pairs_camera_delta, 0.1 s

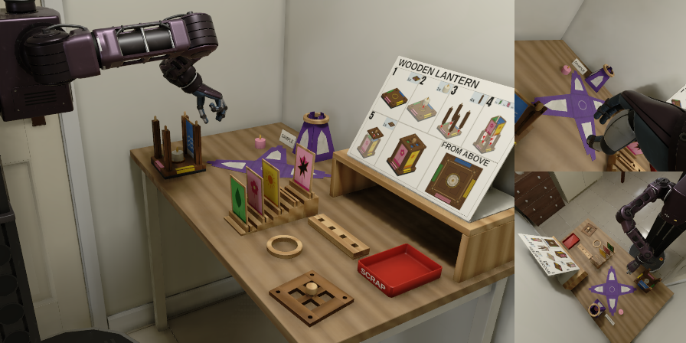R -133 -157 1536, 9 93 37, 87 -25 42, 26, tips 12 20 104, 20 59 105, 5 59 105, -9 34 55, -18 32 50. Base. Camera 1512, 1 -91 -42

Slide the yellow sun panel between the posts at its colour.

position x=+31 y=+22 z=-38 rotation rx=-3.5 ry=+0.2 rz=-0.5 grip=+1 thumb thumb_x=+0 thumb_y=+0 thumb_z=+0 index index_x=+0 index_y=+0 index_z=+0 middle middle_x=+0 middle_y=+0 middle_z=+0 ring ring_x=+0 ring_y=+0 ring_z=+0 little little_x=+0 little_y=+0 little_z=-1 | base forward=+0 left=+0 turn_left=+0.0
